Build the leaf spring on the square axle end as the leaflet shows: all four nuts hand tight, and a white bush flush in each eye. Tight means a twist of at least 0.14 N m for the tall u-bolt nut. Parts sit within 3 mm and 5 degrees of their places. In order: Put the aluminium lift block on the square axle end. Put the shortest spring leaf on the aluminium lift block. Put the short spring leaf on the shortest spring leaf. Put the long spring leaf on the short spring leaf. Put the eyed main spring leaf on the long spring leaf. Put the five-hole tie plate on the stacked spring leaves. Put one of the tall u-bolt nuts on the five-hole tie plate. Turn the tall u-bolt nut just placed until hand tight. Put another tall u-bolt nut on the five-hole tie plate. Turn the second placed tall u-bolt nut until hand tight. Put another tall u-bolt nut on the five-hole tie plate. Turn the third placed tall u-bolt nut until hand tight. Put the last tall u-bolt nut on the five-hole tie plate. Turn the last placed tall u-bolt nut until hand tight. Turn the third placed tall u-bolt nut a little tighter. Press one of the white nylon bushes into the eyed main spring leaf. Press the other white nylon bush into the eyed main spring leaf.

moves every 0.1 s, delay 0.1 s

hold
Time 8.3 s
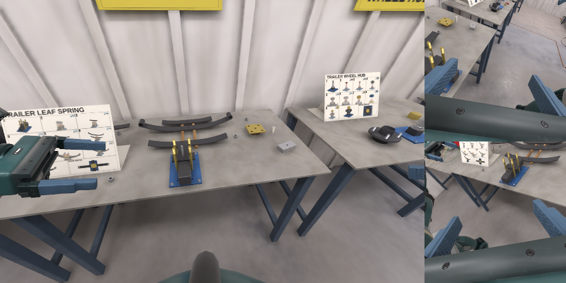C538 R568548282425545549559512580110e616588219 L442561312588534533536496407110e388596242 E498538

E502508
E505525
E508540
E507541
hold
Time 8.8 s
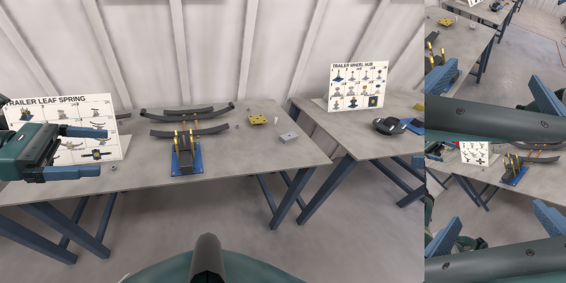C542 R569546282426545550560512579110e616586218 L443559314589534532535496406110e388594244 E499543

hold
hold
hold
hold
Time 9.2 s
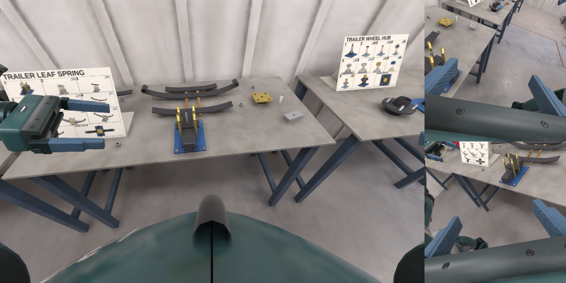C548 R570544282427545551562512578110e616584217 L444557316589534531534496406110e388592247 E500548

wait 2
B503499502
B514497510
B530493521
B544490531
B550489535
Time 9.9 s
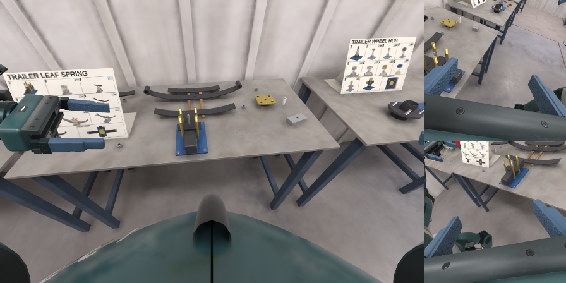C548 R570544282427545551562512578110e616584219 L444557316589534531534497406110e389593248 E500548

B547490533
B538492527
B523495517
hold
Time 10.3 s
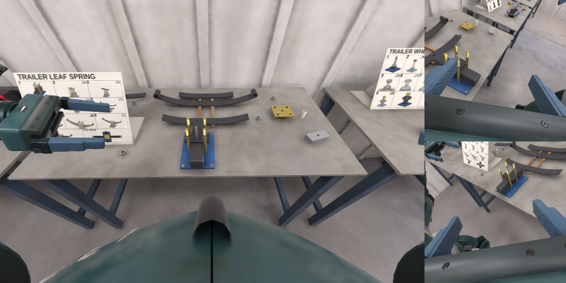C548 R570545282427545551561513578110e616584217 L444557316589534530534496406110e388592247 E500548

hold
hold
hold
hold
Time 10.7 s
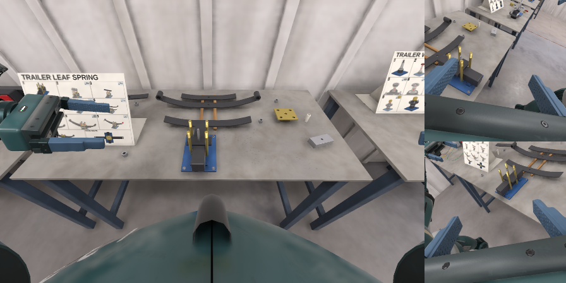C548 R570544282427545551561512578110e616584218 L444557316589534531534497406110e388593248 E500548

hold
hold
R500501500 L500501500
R500507500e500507500 L500507500e500507500
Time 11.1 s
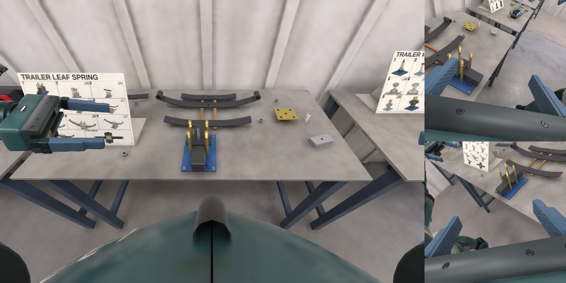C548 R570544282427545551562512578110e616584218 L444557316589534531534497406110e388592247 E500548

R500515500e500515500 L500515500e500515500
R500522500e499522499 L500522500e501521499
R500526500e496525498 L500526500e502523497
R500525500e497524499 L500524500e501523498
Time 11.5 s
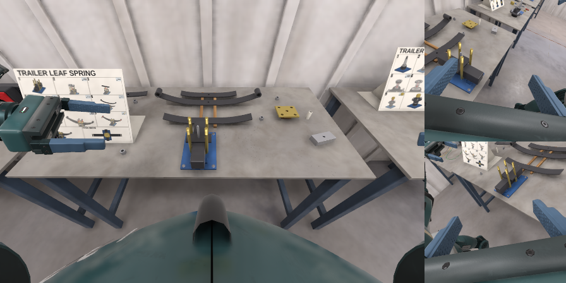C548 R570545282427545551562512578110e615585217 L444558316589534531534496406110e389593247 E500548

R500522500e500521500 L500521500e500521500
R500520500e501520500 L500520500e500521501
R500518500e503518501 L500518500e499519502
R500512500e506513503 L500512500e497515504
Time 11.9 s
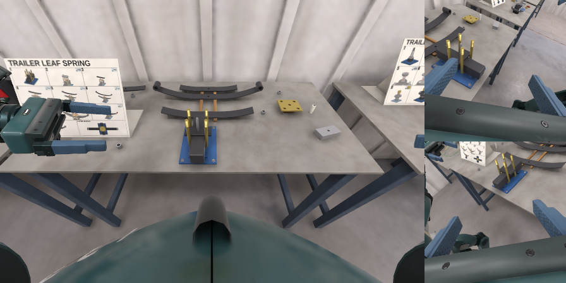C548 R570546282427545551561512578110e614586217 L444559316589534531534496406110e389593246 E500548

hold
hold
hold
hold
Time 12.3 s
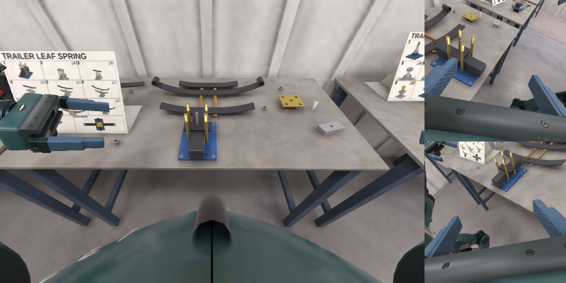C548 R570544282427545551562512578110e616584218 L444557316589534531534497406110e388592247 E500548

hold
R504496504500502499500
R510492508500504497500
R521487517500507494500
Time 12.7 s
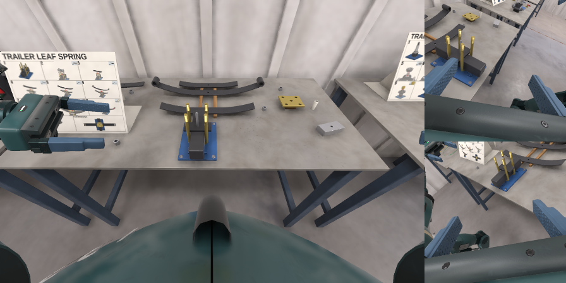C548 R570544283427545552562512577110e617583218 L444557316589534531534497406110e388592247 E500548

R532484525501511491500
R542488531504515490500
R549498534507518489500
R553513532511520489500e491512491
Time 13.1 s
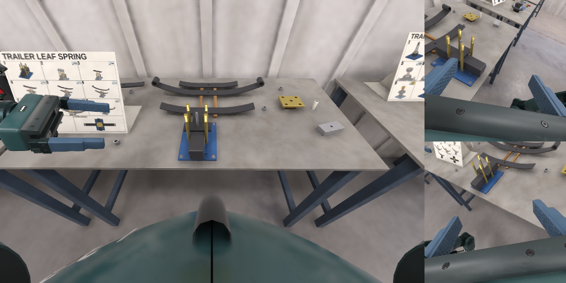C548 R583538292442552563574503567110e624574222 L444557316589534531534496406110e388592247 E500548

R553525529514520490500e478528483
R548536528514518492500
R540542530512516493500
R532545534507514496500
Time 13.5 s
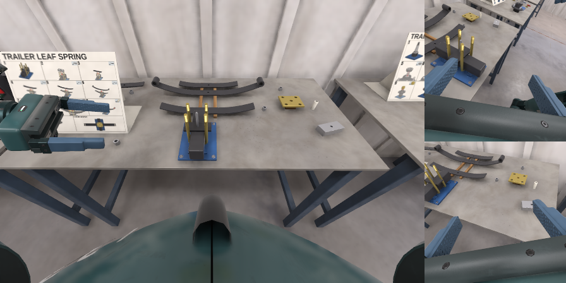C548 R605548306469545584589481542110e616583217 L444557316589534531534497406110e388592247 E500548

R525545539501511498500
R519544545496509499500
R513541548492507500500
R509539550488505501500
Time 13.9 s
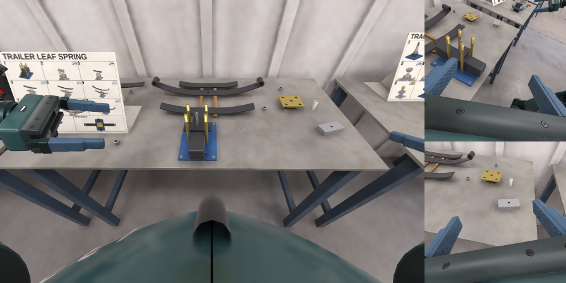C548 R616566322485543589593476527110e611589217 L444557316589534531534497406110e388592247 E500548

R507537552486504502500
R504533549485503502500e526471543
R503529545484502502500e521469546
R503525541485502502500e515471547
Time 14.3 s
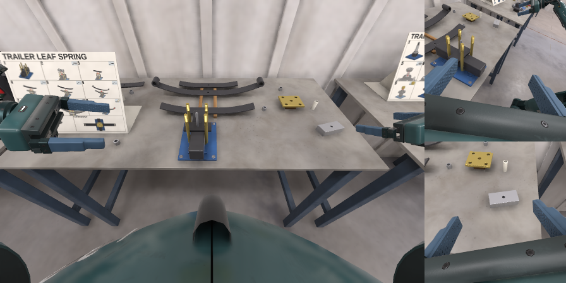C548 R619582344488560579595484526110e622579232 L444557316589534531534496406110e388592247 E500548

R503522536486502502500e505481547
R503521533487501502500e494495549
R502521534486501503500e483505555
R500524537485501503500e475505561
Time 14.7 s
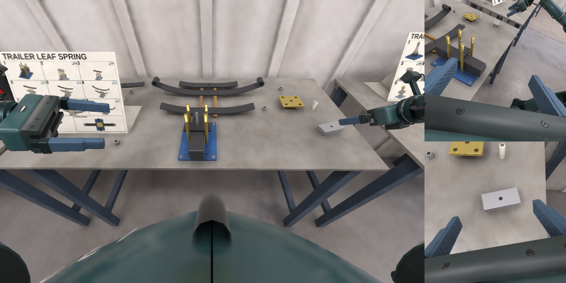C548 R620592361488575565596492527110e625571252 L444557316589534531534497406110e388592247 E500548

R497521535487500502500
R496514526491500501500
R497508514495500501500
hold
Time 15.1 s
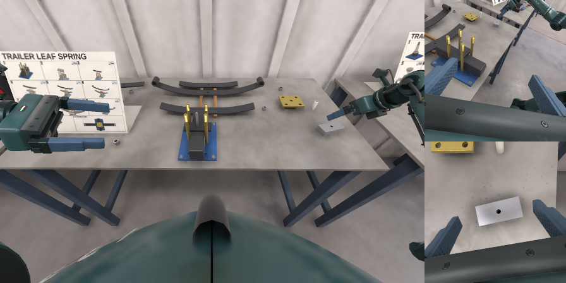C548 R620600374486586549596499528110e616571274 L444557316589534531534496406110e388592247 E500548

hold
hold
R499507502
R500515502500499500500
